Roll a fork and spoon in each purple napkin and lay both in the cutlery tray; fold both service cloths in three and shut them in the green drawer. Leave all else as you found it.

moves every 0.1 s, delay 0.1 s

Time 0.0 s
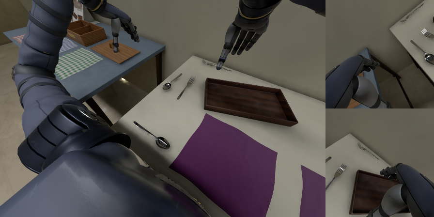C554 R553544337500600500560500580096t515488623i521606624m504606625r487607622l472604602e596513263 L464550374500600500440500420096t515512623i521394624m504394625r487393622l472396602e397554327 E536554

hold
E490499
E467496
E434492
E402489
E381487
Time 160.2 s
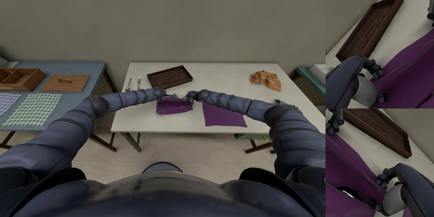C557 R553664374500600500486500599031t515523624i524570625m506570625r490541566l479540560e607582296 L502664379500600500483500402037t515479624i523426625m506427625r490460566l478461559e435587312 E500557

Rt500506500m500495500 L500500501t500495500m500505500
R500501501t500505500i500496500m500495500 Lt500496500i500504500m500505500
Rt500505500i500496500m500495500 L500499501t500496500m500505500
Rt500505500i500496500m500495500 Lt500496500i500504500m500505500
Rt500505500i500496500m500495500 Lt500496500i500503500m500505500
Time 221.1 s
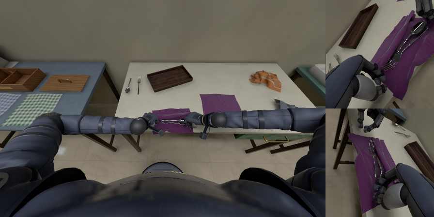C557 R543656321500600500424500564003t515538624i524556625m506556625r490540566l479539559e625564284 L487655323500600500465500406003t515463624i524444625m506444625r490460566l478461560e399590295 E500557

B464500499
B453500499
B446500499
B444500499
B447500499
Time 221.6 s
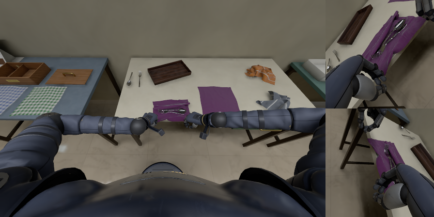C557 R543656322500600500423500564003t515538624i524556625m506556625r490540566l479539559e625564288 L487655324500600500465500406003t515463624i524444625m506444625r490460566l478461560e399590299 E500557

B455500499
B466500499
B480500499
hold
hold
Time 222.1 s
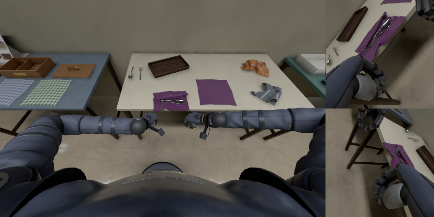C557 R543656322500600500424500564003t515538624i524556625m506556625r490540566l479539559e625564286 L487655324500600501465501406004t515463624i524444625m506444625r490460566l478461560e399590297 E500557

hold
hold
hold
R500500502506504503500t500497500i500503500m500503500 L500501501506499498500t500503500i500497500m500497500
R501503508511509506500t500488500i500511500m500512500 L501504507512498497500t500511500i500489500m500488500
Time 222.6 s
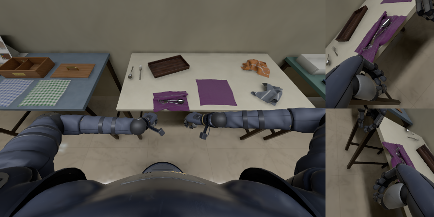C557 R543656322499600501424499565004t515537624i524556625m506556625r490540566l479539559e625564284 L487655324500600501466501406004t515463624i524444625m506444625r490460566l478461560e399590295 E500557

R503505509512511508500t500481500i500516500m500519500 L501505509514497497500t500519500i500481500m500482500
R503505510512511508500t500484500i500516500 L501504508514497496500i500484500m500484500
R503504509513510507500m500509500 L501505507514497496500t500510500
R502504508513510507500 L500505508514497497500
R501504509513511507500 L501505508514497496500e504511493
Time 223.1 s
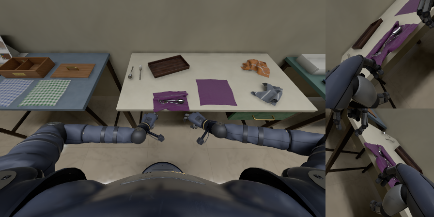C557 R544658328488596525440473575042t515518624i524575625m506576625r490540566l479539559e628578269 L488658329506596527472528408042t515482624i524424625m506424625r490460566l478461560e399597288 E500557

R501505510513511507500 L501505509514497496500
R501505509513510508500 L501505509514497497500
R502505509513510507500 L501505508514497497500
R501505509513511507500e487523487 L501506508514498496500
R500504509513511507500 L501506508513498496500
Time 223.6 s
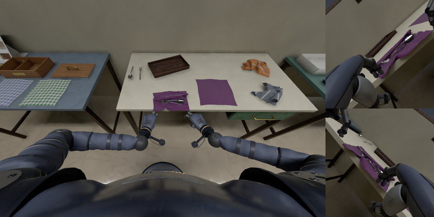C557 R545660334484585550461448576043t515518624i524576625m506577625r490540566l479539559e624593256 L489660335510585552479553418044t515483624i524424625m506424625r490460566l478461560e402603284 E500557

R500505510513510507500 L501506508513497496500
R501505510513510507500 L501506509514497496500
R501505509513510507500 L502506509514497497500
R500505508512510507500 L502505508513497497500
R499503505507506504500 L501503504508498498500
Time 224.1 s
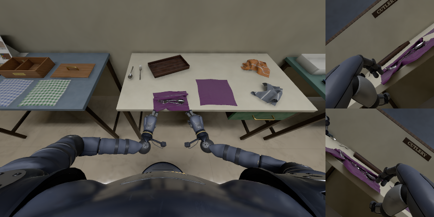C557 R546663340485568572484426566043t515518624i524576625m506577625r490540566l479539559e615605252 L490662340513568573488574434044t515483624i524424625m506424625r490460566l478461560e409610280 E500557

hold
L499500500
R500500500500500500500 Le500497504
hold
hold
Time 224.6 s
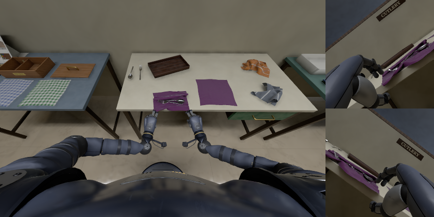C557 R545663341486564576488423563043t515518624i524576625m506577625r490540566l479539559e611608252 L490663341513564576489577437044t515483624i524424625m506424625r490460566l478461560e411612280 E500557

hold
hold
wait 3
R501501514 L500501513
R502502527 L499502524
R501503530 L498504526
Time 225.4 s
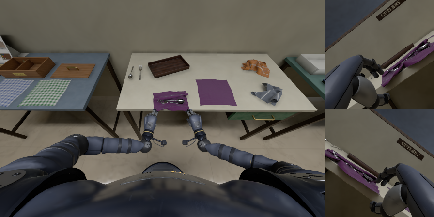C557 R546663346486564576488423563043t515518624i524576625m506577625r490540566l479539559e611609254 L490663345513564576489577437044t515483624i524424625m506424625r490460566l478461560e412611282 E500557

R501505525 L498506522
R501505517 L499505516
R500506510 L499505509
R500509505 L500507504
R500511502 L500508502
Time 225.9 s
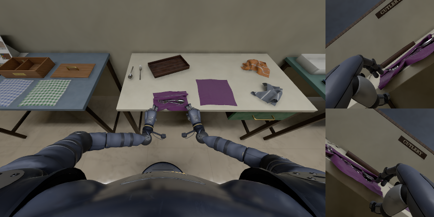C557 R546667356486564575488423563043t515518624i524576625m506577625r490540566l479539559e606611260 L489666354513564576489577437044t515483624i524424625m506424625r490460566l478461560e415611284 E500557

R500511501 L500508500
R500509500 L500507500
R499505498 L500505500
R500501496
R500500494
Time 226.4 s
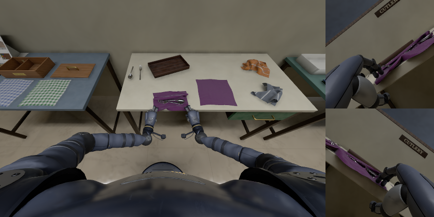C557 R546671356486564576488423563044t515518624i524576625m506577625r490540566l479539559e603612260 L489670354513564576489577437044t515483624i524424625m506424625r490460566l478461560e417612284 E500557

R501500493
R500500495
R500500498
hold
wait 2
R500498500t500503500i500499500m500499500 L500499501t500496500i500501500m500501500
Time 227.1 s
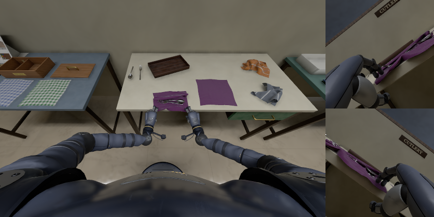C557 R546671354486564575488423563044t515518624i524576625m506577625r490540566l479539559e604612259 L489670354513564576489577437044t515483624i524424625m506424625r490460566l478461560e417612284 E500557

R500496501t501511499i500496500m500496500r500500498l500500499 L500498502t501489498i500504499m500504499r500500498l501500498
R499496502t500505500i500495500m500495500r499500500l500500501 L500497502t500495500i500505500m500505500r500500501l501500500
R499497502t500503500i500495500m500495500r500500501l500500501 L500497502t500497500r500500501
R500497502t499502500i500495500m500495500r500500501 L501497502t499499501i500503501m500504501e499497505
R500497502i500495500m500495500 L501497502t499497500i500504500m500504500e500497505
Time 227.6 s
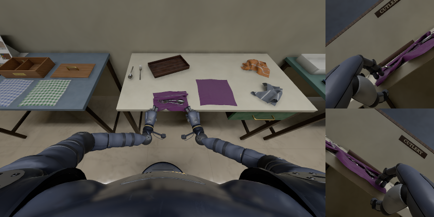C557 R546670354486564575488423563032t515524624i524571625m506572625r490540566l478539560e605612259 L489669355513564576489577437032t516476624i524429625m506428625r490460566l479461560e417612284 E500557

R500497502t500503500i500495500m500495500 L501497502t500497500i500505500m500505500
R500497502t500503500i500495500m500495500 L500497502t500496500i500505500m500505500
R499498502i500495500m500495500 L500498502i500505500m500505500
R499498502t500503500i500495500m500495500 L500498502t500496500i500505500m500505500
R499497502t500503500i500495500m500495500 L500497502t500496500i500505500m500505500
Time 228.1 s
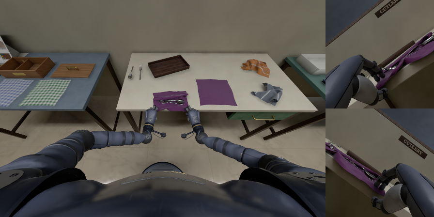C557 R546668355486564575488423563020t515528624i524563625m506564625r490540566l478539560e605611259 L489667357513564576489577437021t515471624i524435625m506436625r490460566l479461560e417610286 E500557

R500497502t500503500i500495500m500495500 L500497502t500496500i500505500m500505500
R500497502t500503500i500495500m500495500 L501497502t500496500i500505500m500505500
R500497502t500504500i500495500m500495500 L501497502t500496500i500505500m500505500
Rt500504500i500495500m500495500 Lt500496500i500505500m500505500
Rt500504500i500494500m500495500 Lt500496500i500506500m500505500
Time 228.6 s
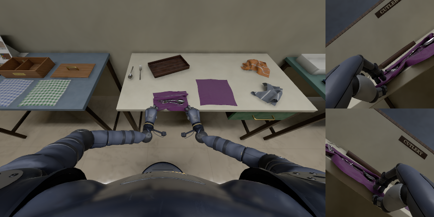C557 R546666357486564575488423563008t515533624i524556626m506556625r490540566l478539560e605611260 L490666358512564576489577437007t515466624i524443626m506444625r490460566l479461560e417610286 E500557

R500500500t500504500i500494499m500495500 Lt500496500i500506500m500505500
Rt500504500i500494498m500494499 Lt500496500i500506499m500505500
R500500500t500504500m500494499 L500500500t500495500i500506499m500506500
Rt500505500m500497499 Lt500494500m500505499
Rt500505500i499498500 Lt500493499i499503499
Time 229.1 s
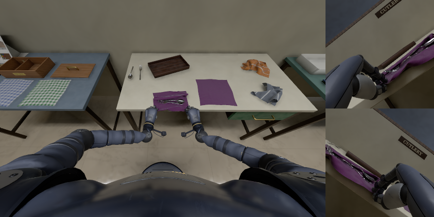C557 R546666357486564576488423563000t515537625i525549625m507551626r490540566l478539560e606611260 L490666358513564576489577437000t515463625i525450626m506450627r490460566l479461560e416610286 E500557

R500502500t500507500m499499499 Lt501481494i497508497m499509495r500500498l500500498
Rt500508499 Lt503471488i495513495m498514492r500500497l500500497
Rt500508499 Lt504466484i494515493m498517490r500500497l501500497
Rt501513495i497493497m499492496r500500499l501500499 Lr500500497l501499497
Rt503523490i496488495m499487493r500500497l501500497 Lr500500497
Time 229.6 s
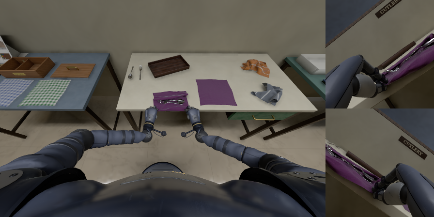C557 R546666357486564576488423563000t514540626i525550626m506552627r490540566l478539560e605611260 L490665358513564576489577437000t515461626i526451625m507451627r490460563l479461557e416610287 E500557

Rt504531484i494484492m498483490 Lr500500497l500500498
Rt504529485i494485493r500500497l501500497 Lr500500497l500500498
Rt504528486i494487494m496484491r500500497 Ll500500498
Rt505528486m497483491r500500497l500500498 Lr500499497l500499498
Ri494485493r500500497l500500498 Ll500499498
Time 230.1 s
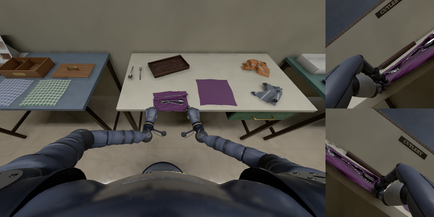C557 R546666357486564576488423563000t514543624i524549625m508552626r490540562l479539556e605611260 L490665358513564576489577437000t515461625i526452625m506451627r490460559l479460554e416610287 E500557

Rt505527487m497484491r500500497l500500498
Rt505528486m498483490l500501498 Lr499499499l500499499
Rr500501498l500501498
Ri493487494l500501498 Lr500499499l500499499
Rr500501499 Lr500498499
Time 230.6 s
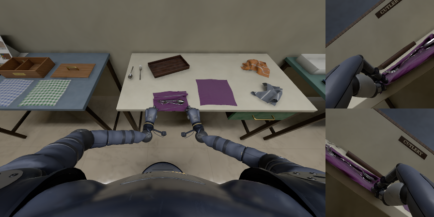C557 R546666357486564576488423563000t513544624i526547625m506552627r490540558l479540553e605611260 L490665358513564576489577437000t515461625i526452625m506451627r490459557l478459551e416610287 E500557

Rr499501499l500501499
hold
Rr500501499
Rr500502499
hold
R500498501497500500500 L500498501497500500500
R500493503493500499500 L499493503493500501500
R500488504491500498500e510491503 L499489504491500502500
R499487504490500498500e511489505 L500487504490500502500
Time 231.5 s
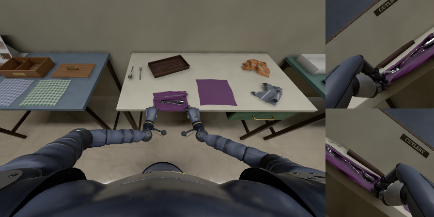C557 R546665357487568572488427567000t513544624i526547625m506552627r490543556l478541551e607610260 L489664358512568573489574433000t515461625i526451625m506451626r490457556l478458551e415609287 E500557

R499488504489500498500 L500488506489500502500
R500489506490500498500 L500489506489500501500
R500490508489500498500 L499490508489501502500
R500491510486499497500 L499491510487501503500
R500492511485498497500 L500491512485501503500e497480518
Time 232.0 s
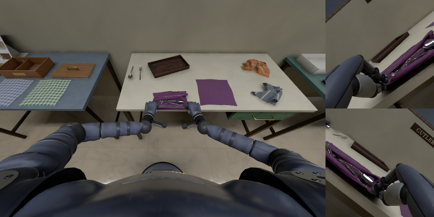C557 R545659360490581557486442580000t513545624i525545624m506552627r490543556l478541551e612604265 L489658361510582557486558420000t515461625i526451625m506451626r490457556l478458551e410602291 E500557

R500493513484499497500 L500491515484502503500e499477521
R500494516484499496500 L500492517484502503500e501477521
R500494517484498496500 L500493518484501502500e505477521
R500495513487499498500 L500495514488501502500
R500497506t505526487 L500497506494501501500
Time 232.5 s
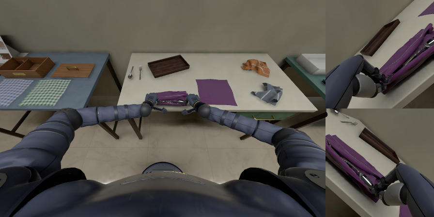C557 R546656367494595531480469593000t513545624i525545624m506553627r490543556l478541551e613592281 L490655368506595531481531407000t515460625i526451625m506451627r490457556l478458551e410591302 E500557

L499499500
hold
hold
hold
hold
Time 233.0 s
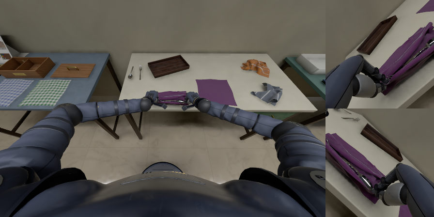C557 R546655368494596526480474594000t513545623i525545624m506553627r490543556l478541551e613590284 L489654370505597526480526406000t515460625i526451625m506451627r490457556l478458551e411588304 E500557

R500501501
hold
L500500500
hold
R501500500
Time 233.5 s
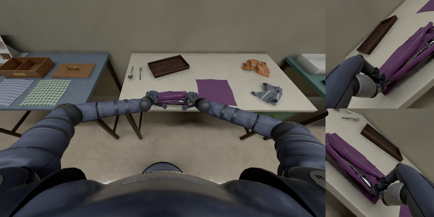C557 R545656368494596526480474594000t513545623i525545624m506553627r490543556l478541551e613590284 L489654370505597526480526406000t515460625i526451625m506451627r490457556l478458551e411588304 E500557

R501500501499500499500 L500500501499500500500
R500500506493500498500 L500500506493500502500
R499500511487500497500 L499500511487500503500
R500500514484500497500 L500500514485500503500
R500501514484500497500 L500501514484500503500
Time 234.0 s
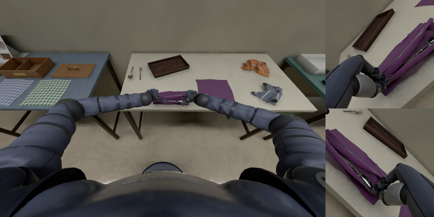C557 R546656371497599513479487597000t513545623i525545624m506553627r490543556l478541551e611587289 L489654373502599513480513403000t515460625i526451625m506451627r490457556l478458551e413585307 E500557

R500500513484499496500e483482527 L500501512484500503500
R500500511484499496500e480484526 L500501511484500503500
R499501511486500497500 L500501511485500503500
R499502510487500497500 L500501511486500503500
R500503510487500497500 L500503510488500503500
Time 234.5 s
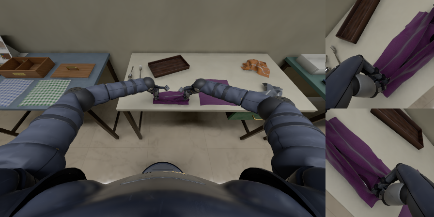C557 R546657377504599484479517596000t513546623i525545624m506553627r490543556l478541551e601579303 L489655378497598483480483404000t515460625i526451625m506451627r490457556l478458551e424578315 E500557

R500504510488500497500 L500504509489500503500
R500505509489500497500 L500504509489500503500
R500506508489500497500 L500504509489500502500
R500506508490500497500 L499505508490500502500
R500505508491500498500 L499506507491500502500
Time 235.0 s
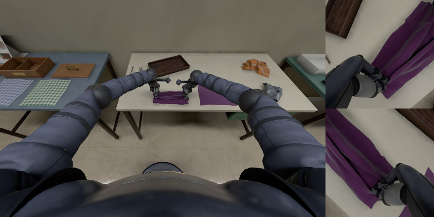C557 R545659381508592461480539590000t513546623i525545624m506553627r490543556l478541551e586578311 L490657383492592462481461410000t515460625i526451625m506451627r490457556l478458551e441578318 E500557

R500504505493500498500 L499504504493500502500
hold
hold
hold
hold
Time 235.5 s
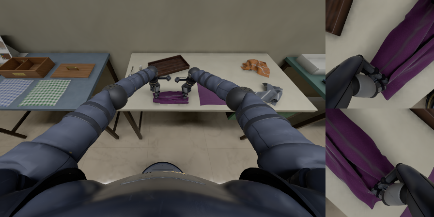C557 R545660382510588454481547586000t513546623i525544624m506553627r490543556l478541551e574579314 L490658384491588454482453413000t515460625i526451625m506451627r490457556l478458551e457577317 E500557

hold
hold
hold
hold
hold
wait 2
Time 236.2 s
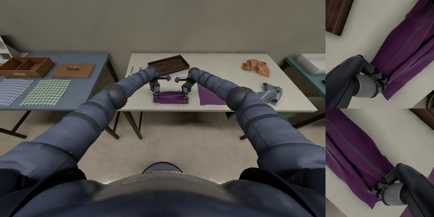C557 R545660382510588454481547586000t513546623i525544624m506553627r490543556l478541551e574579314 L490658384490588454482453413000t515460625i526451625m506451627r490457556l478458551e457577317 E500557

hold
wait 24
Rt504524488i495491495 L499500501t503470486i493514494m499515491
R500500501t503513493i497497498m499491493r500499502l500500501 Lt502481492i496507497m500507494r500501502l501501502
Rt502496499i500508501m500503498r500498506l501499503 L500500501t500498497i497496499m501495497r500501504l500501504
R500499501t503486501i500510500m501509499r500496507l501498507 L500500502t500507499i497492500m500488499r500502509l501502507
